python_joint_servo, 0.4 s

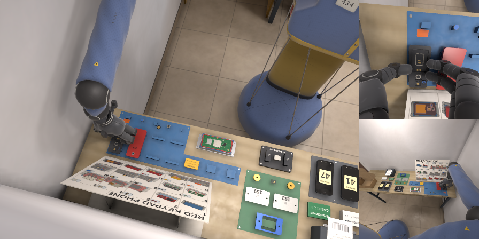R joints 105 56 -121 77 -73 13 8, 823 -607 18, 0 2 -100, -22 97 2, 30, tips 0 -27 159, 15 25 160, -15 25 160. Torso joints 616. Base. Camera 1007 -214 1012, -33 -20 -92, -46 89 -3
arm.servo_j([1.829, 0.970, -2.104, 1.349, -1.277, 0.223, 0.147])
arm.gripper.move(0.030)
arm.move_thumb(0.000, -0.027, 0.159)
arm.move_index(0.015, 0.025, 0.160)
arm.move_middle(-0.015, 0.025, 0.160)
torso.move(0.616)
base.move(0.000, 0.000, 0.000)

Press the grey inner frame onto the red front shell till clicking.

arm.servo_j([1.842, 0.973, -2.101, 1.358, -1.292, 0.220, 0.146])
arm.gripper.move(0.015)
arm.move_thumb(0.000, -0.022, 0.157)
arm.move_index(0.015, 0.020, 0.158)
arm.move_middle(-0.015, 0.020, 0.158)
